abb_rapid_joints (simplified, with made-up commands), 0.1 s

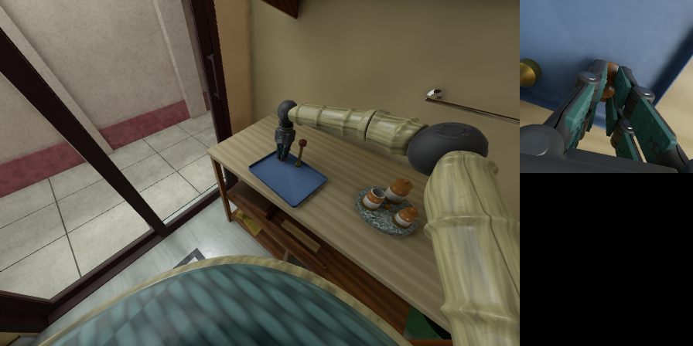R joints 99 -10 73 69 106 76 -100, 724 346 36, 0 0 -100, 9 100 0, 11. Torso joints 554. Camera 115 47 603, 56 40 -72, 59 -81 0
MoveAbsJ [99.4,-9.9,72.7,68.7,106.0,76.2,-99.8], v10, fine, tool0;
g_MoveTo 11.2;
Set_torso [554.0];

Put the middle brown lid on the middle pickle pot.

MoveAbsJ [99.8,-9.8,73.1,68.8,106.2,76.6,-99.9], v20, fine, tool0;
g_MoveTo 0.3;
